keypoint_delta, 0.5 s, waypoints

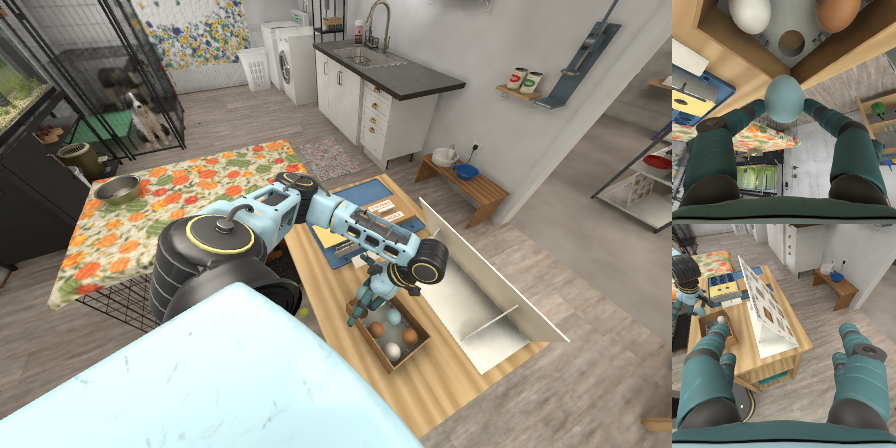R 509 315 -39, -9 49 87, 100 2 9, 112, tips 19 -66 131, 19 66 131, -19 66 131, -19 -66 131. L 63 560 259, -52 85 12, -24 0 -97, 35, tips 20 26 132, 19 -25 131, -19 -92 115, -19 95 113. Base. Head 52 49. Camera 706, 0 75 66, 100 0 0

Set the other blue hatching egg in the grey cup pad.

R500500500499500501499500501 L503503490502500511495500485t500494499i500508498m500501500r500500500 B500500500
